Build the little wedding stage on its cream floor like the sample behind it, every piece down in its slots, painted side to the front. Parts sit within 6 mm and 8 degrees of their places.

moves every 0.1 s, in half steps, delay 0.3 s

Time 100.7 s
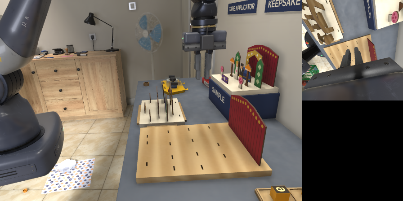C522 R536545390500600499600500501014e455461381

R551510424
R540512441
R526514461
R512514481
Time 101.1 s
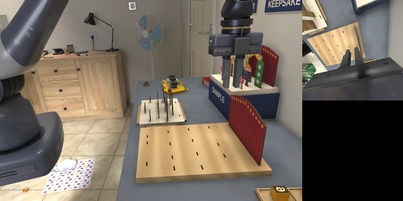C522 R550546371500600499600500501014e465470373

R504508492
hold
R498500501
hold
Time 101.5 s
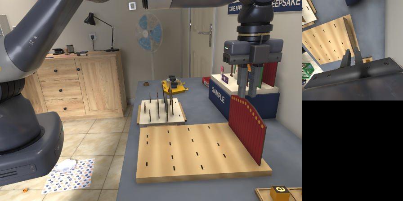C522 R555549364500600499600500501014e471478368

hold
hold
R497512499
R497526499
R500540500
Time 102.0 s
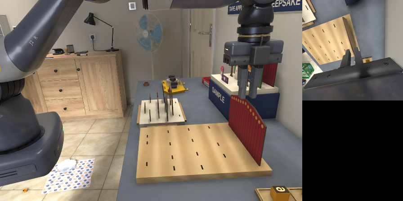C522 R555549364500600498600500501014e471478368

R498544501
R497540499
R497522499
R497510499
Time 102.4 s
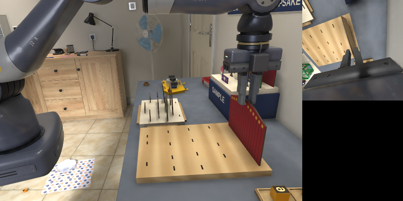C522 R555555364500600498600500501014e472479368

hold
hold
R498498501499500498486
hold
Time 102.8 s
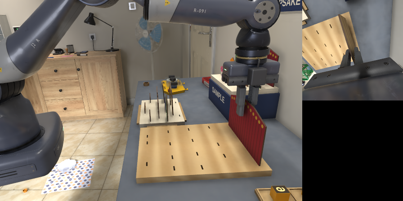C522 R555561364500600498600500501014e473481368

hold
hold
hold
hold
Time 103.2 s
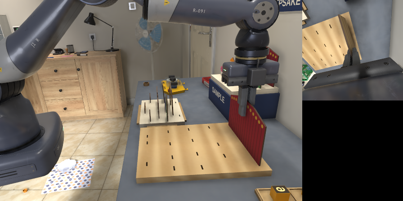C522 R555561364501600498600499501003e473480368

R499486498
R500472500
R496458501
R494452507
R482462526
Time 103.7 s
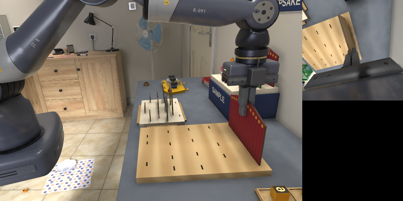C522 R555560364500600498600500501002e473480368

R469478548
R457488567
R449490581
R445492587
